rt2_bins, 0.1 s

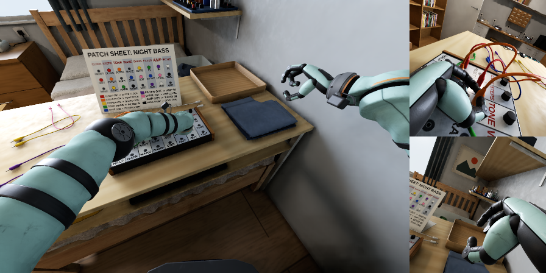R 544 -240 1098, 44 52 -73, 83 6 55, 13, tips 14 22 91, 14 57 91, 5 37 62. L 621 243 867, 58 71 -40, 79 -61 5, 1, tips 13 -29 90, 15 -47 93, 6 -38 52. Base. Head -3 38. Camera 171 -5 1319, 67 -4 -74, -5 -100 1

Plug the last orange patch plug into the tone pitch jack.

0 128 128 128 128 128 128 214 128 128 128 128 128 128 128 128 128 128 128 128 128 128 128 255 128 128 128 128 128 128 128 128 128 128 128 128 128 128
